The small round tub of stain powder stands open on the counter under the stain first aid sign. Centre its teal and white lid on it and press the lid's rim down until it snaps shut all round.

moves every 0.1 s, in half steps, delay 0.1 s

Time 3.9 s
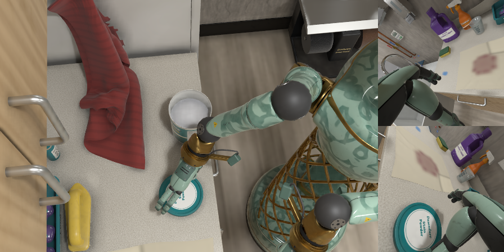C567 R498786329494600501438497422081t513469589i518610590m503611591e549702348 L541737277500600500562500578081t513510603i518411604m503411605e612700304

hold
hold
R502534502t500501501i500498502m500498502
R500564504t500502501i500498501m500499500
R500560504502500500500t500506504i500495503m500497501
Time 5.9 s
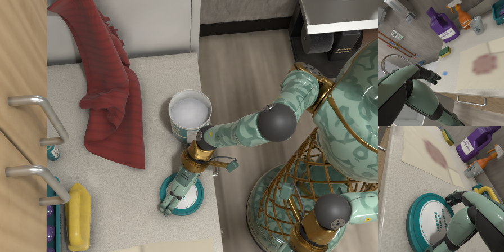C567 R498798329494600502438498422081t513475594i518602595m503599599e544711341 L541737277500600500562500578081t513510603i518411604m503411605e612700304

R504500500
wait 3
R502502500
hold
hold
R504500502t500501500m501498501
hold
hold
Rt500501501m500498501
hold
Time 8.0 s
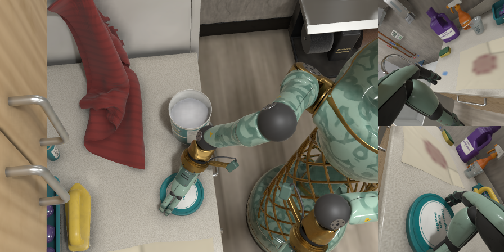C567 R498798329494600502438498422081t511476595i518601596m503599600e544711341 L541737277500600500562500578081t513510603i518411604m503411605e612700304

R502496500t501502501i500498501m500496502
R502482502t500502501i500498502
R504462502i500498502
R506438504498500500500t499502501i500497502m500495502
R505418508
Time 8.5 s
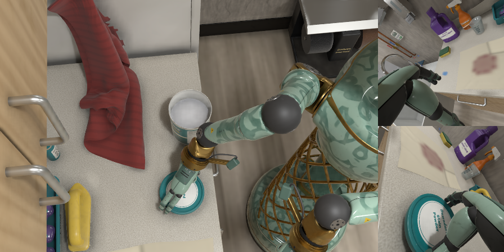C567 R498792329494600502438498422081t513478596i518600598m503598601e546707344 L541737277500600500562500578081t513510603i518411604m503411605e612700304

R505410516498500498500e532448562
R504410522e539460551
R506414532
R507420543500500498500
R510434557
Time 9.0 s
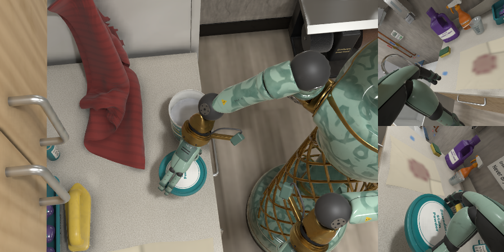C567 R498767335495600500438497422081t513479597i518600598m503598601e557694359 L541737278500600500562500578081t513510603i518411604m503411605e612700304

R511448569500500498500e523490520
R511464571e512496507
R512480565500500498500e500502496
R509492547i500496501m501495501e492502495
R508498529500498500500e490502497
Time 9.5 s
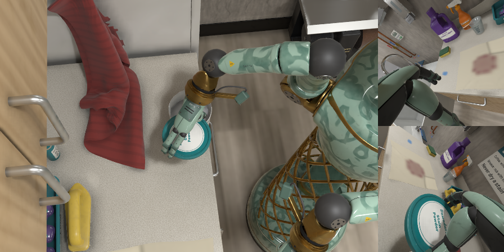C567 R501756353496600499438497422081t513479597i518600598m503598601e563692363 L541737278500600500562500578081t513510603i518411604m503411605e612700304

R505502514e492502495
hold
hold
R504498500
R504500506
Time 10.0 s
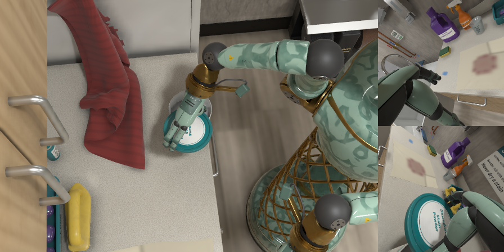C567 R501757355496600499438497421081t513479597i518599597m504597601e563692363 L541737277500600500562500578081t513510603i518411604m503411605e612700303

R504504530504500498500e484504495
R504510556508500497500e473506488
R506518563510500497500e465508486
R506522559510500497500e461510485
R505524544508500497500e463514485
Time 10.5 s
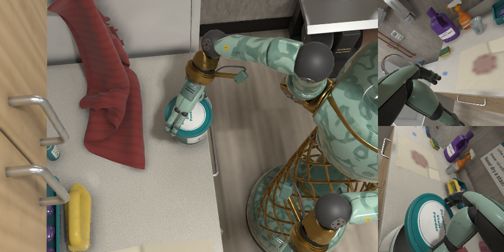C567 R501760367498600504438502421081t513479597i518599597m504597601e558693362 L541737278500600500562500578081t513510603i518411604m503411605e612700304

R504524528506500498500e467514484
R505522514504500498500e473512484
R506516504e481510487
R508508505e489508489
R509502509e492506493
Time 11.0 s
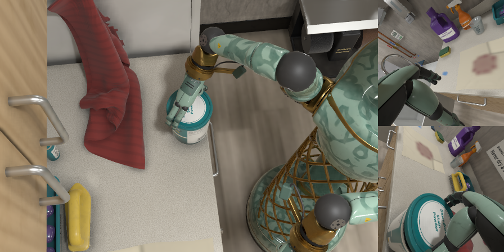C567 R502765373500600508438507421081t513479597i518599597m504597601e551695359 L541737277500600500562500578081t513510603i518411604m503411605e612700303

R507502509498500504500e494500502
R508506505493500508500e493496510
R506508504491500507500e491498511
R506506502492500505500e487502507
R504504500494500504500
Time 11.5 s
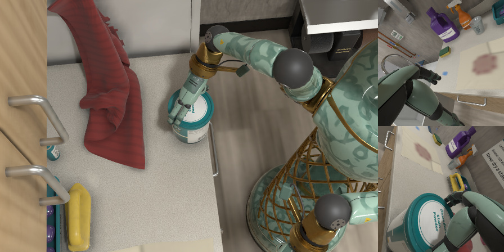C567 R503767374495600503438500421081t513479597i518599597m504598601e550695361 L541737277500600500562500578081t513510603i518411604m503411605e612700304

R502502498e489508489
Re491510487
hold
R502500500
hold
Ri500497502m500497501
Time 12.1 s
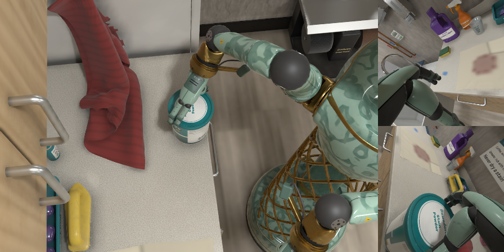C567 R503767374494600501438498421081t513479597i518599597m504597601e548696360 L541737277500600500562500578081t513510603i518411604m503411605e612700303

Ri500499500m500499500
R502500498t500499499i500501499m500501499
R500498498t499497498i500502498m500502498
R502494498i500503498m500503498
R508480501502502500500t500495497i500505497m500504497
R512468503504502500500t500496497m500508495
R512476503
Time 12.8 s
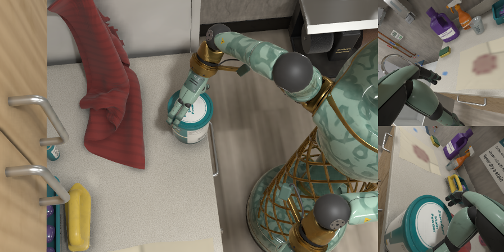C567 R503765373495600502438498422081t512475595i518603595m503601599e550696359 L541737277500600500562500578081t513510603i518411604m503411605e612700303

Rm500504497
hold
hold
hold
hold
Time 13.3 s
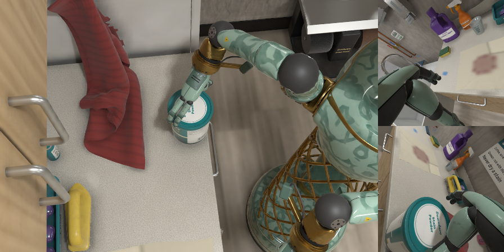C567 R504762374495600503438499422081t513472592i518605593m503607594e552696358 L541737277500600500562500578081t513510603i518411604m503411605e612700304

Rt500506505i500493506m500491506
Rt500512508i500489508m500487509
Ri500488508m500487508
Rt500508505i500489506m500488506
R502500500m500494503
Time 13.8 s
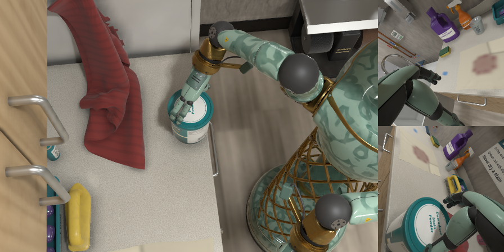C567 R504762374495600503438499422081t513481599i518597600m503596602e552696358 L541737277500600500562500578081t513510603i518411604m503411605e612700303

Rt500503502i500495503m500496502
Rt500505503
R504504500t500507502i500499500
R504510500t500513503i499495501m500497500
R502512500t500502501i499500500m500499500
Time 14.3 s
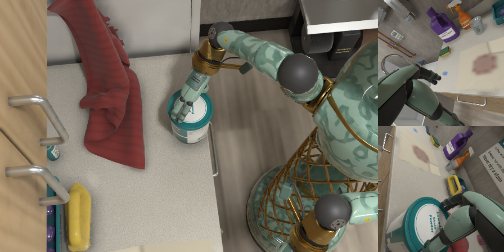C567 R504763373495600503438499422081t512489603i518589604m503589605e552696358 L541737277500600500562500578081t513510603i518411604m503411605e612700304

R502512502i500501500m500501500
R502514502500500498500m500500501
R500516500t501498500
R498516500m500501501
R496518500
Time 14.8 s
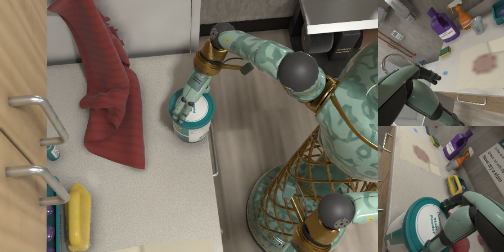C567 R504764374494600503438498422081t511489603i518589604m503587605e550696359 L542737277500600500562500578081t513510603i518411604m503411605e611700303

R498520500m500503500
R498520502t502501500m500504501
hold
R496520502t504501500m501504501
R496522500t503501501m501504501
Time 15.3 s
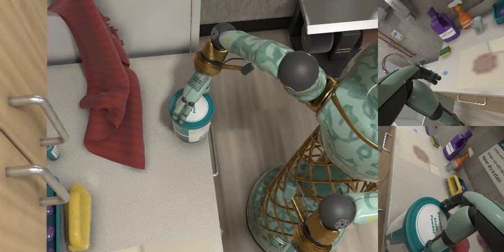C567 R504764374493600502438497422081t511489603i518589604m503588605e550696359 L542737277500600500562500578081t513510603i518411604m503411605e611701303

R496522500t504501501m501505501
Rt503502501
Rt505502500
hold
Rm501505501
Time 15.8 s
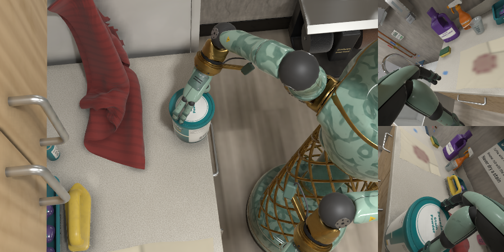C567 R504764374493600502438497422081t512489603i518589604m504588605e550696359 L543737278500600500562500578081t513510603i518411604m503411605e611701303

R496508498t505502501
R496482498m500505502
R498452500t504502501
R508424507t498500500m499498500
R519418515t496499500m499496499e519498489
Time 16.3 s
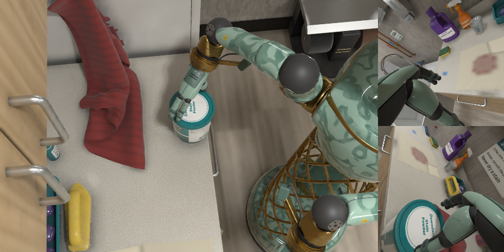C567 R502758374495600503438500422081t517491604i518589604m504594606e553696358 L540738277501600500562499578081t513510603i518411604m503411605e611701303

R528424524e501504486
R526440526m500498499e494504494
R520460525
R513478519
R507490509
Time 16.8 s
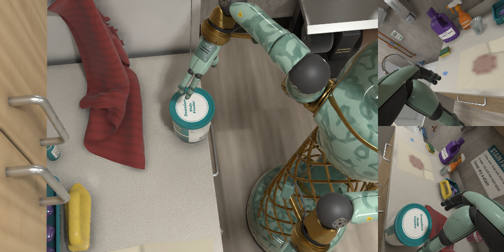C567 R508742379495600503438499422081t513490603i518589604m503589605e556695357 L542737278500600500562500578081t513510603i518411604m503411605e612700304

hold
hold
R506500500
hold
hold
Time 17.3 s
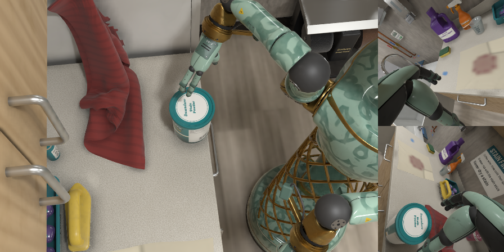C567 R509741380495600503438500422081t513490603i518589604m503589605e557694358 L541737277500600500562500578081t513510603i518411604m503411605e612700303

hold
hold
hold
hold
hold
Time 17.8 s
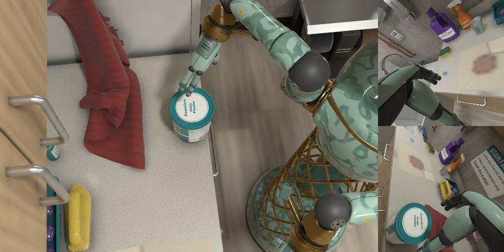C567 R508741380495600503438500422081t513490603i518589604m503589605e557694358 L541737277500600500562500578081t513510603i518411604m503411605e612700303

hold
hold
hold
hold
hold
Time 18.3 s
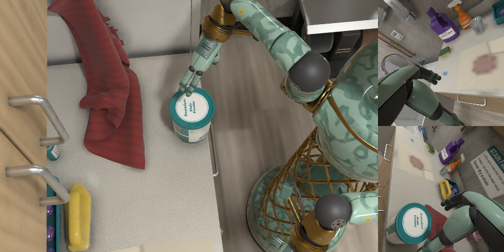C567 R508741380495600503438500422081t513490603i518589604m503589605e557694358 L541737277500600500562500578081t513510603i518411604m503411605e612700303

done
